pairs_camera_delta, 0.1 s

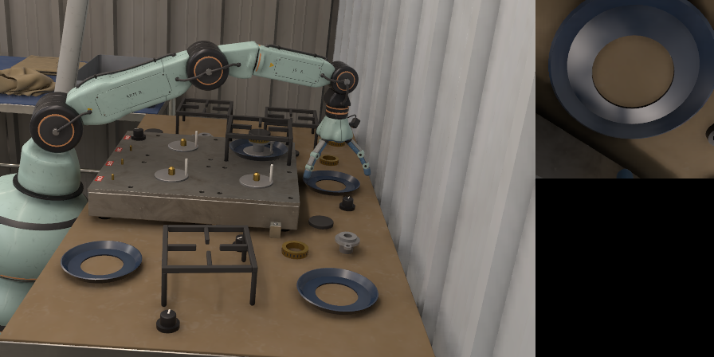R 169 -25 1739, -7 93 37, 28 38 -88, 142, tips 0 -99 136, 85 50 136, -85 49 136. Base. Camera 659, 7 -93 -37

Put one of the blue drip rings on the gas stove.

position x=+1 y=+4 z=+2 thumb thumb_x=+0 thumb_y=+7 thumb_z=+5 index index_x=-5 index_y=-3 index_z=+4 middle middle_x=+5 middle_y=-3 middle_z=+4 | base forward=+0 left=+0 turn_left=+0.0
